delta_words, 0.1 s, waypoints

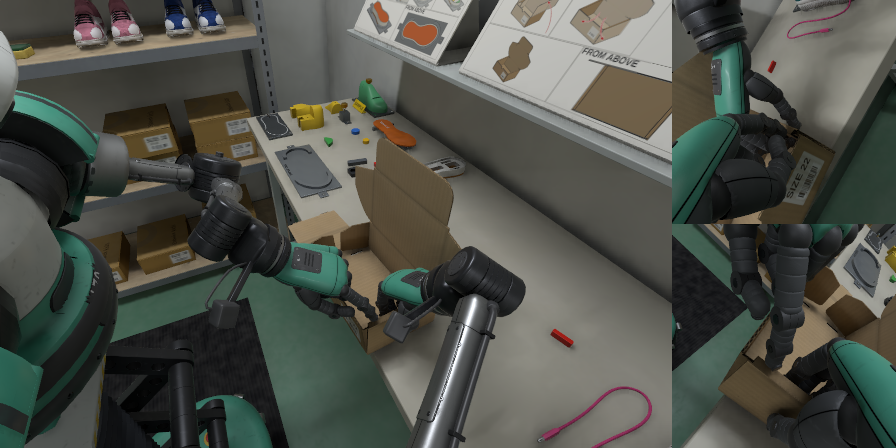R 81 491 326, 1 100 -2, -52 2 85, 8, tips 15 40 124, 21 63 125, 4 64 124, -13 61 122, -28 62 109. L -23 451 334, 13 98 16, -99 12 6, 0, tips 32 -78 94, 29 -110 122, 5 -40 64, -10 -37 59, -22 -38 54. Base. Camera 1371, -2 64 77, 100 4 0

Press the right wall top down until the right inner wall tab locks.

R right 2 down 1 cw 1 close 8t501509497i499494498m500498500r500498499l501500500 L left 1 down 2 away 3 tipaway 1 tipleft 5t500500500i500526504m500501501r500500500l500500501 B500500500
